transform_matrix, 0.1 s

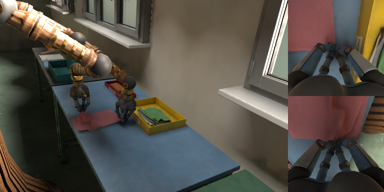R 467 128 60, 9 5 -100, -75 66 -3, 0, tips 0 -14 180, 14 0 180, 2 6 182, -9 -3 182. L 696 -52 25, 0 21 -98, 71 69 15, 1, tips 0 9 181, 14 2 179, 1 -12 181, -10 -2 184. Base. Camera 104 -1315 808, 46 79 -40, 88 -48 6
right matrix: -0.655 -0.751 0.086 0.467 -0.750 0.660 0.049 0.128 -0.094 -0.032 -0.995 0.060; gripper: 0.000; thumb: 0.000 -0.014 0.180; index: 0.014 0.000 0.180; middle: 0.002 0.006 0.182; ring: -0.009 -0.003 0.182
left matrix: -0.709 0.705 -0.002 0.696 0.689 0.693 0.214 -0.052 0.152 0.151 -0.977 0.025; gripper: 0.001; thumb: 0.000 0.009 0.181; index: 0.014 0.002 0.179; middle: 0.001 -0.012 0.181; ring: -0.010 -0.002 0.184
base: 0.000 0.000 0.000

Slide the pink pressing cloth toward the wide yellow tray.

right matrix: -0.657 -0.751 0.069 0.463 -0.749 0.660 0.054 0.135 -0.086 -0.016 -0.996 0.050; thumb: 0.000 -0.002 0.174; index: -0.003 0.000 0.170; middle: 0.000 -0.012 0.172; ring: 0.010 0.000 0.170
left matrix: -0.709 0.705 -0.002 0.696 0.689 0.693 0.215 -0.052 0.153 0.151 -0.977 0.025; gripper: 0.000; thumb: 0.000 0.001 0.177; index: 0.008 0.000 0.176; middle: 0.000 0.000 0.176; ring: 0.004 0.000 0.178
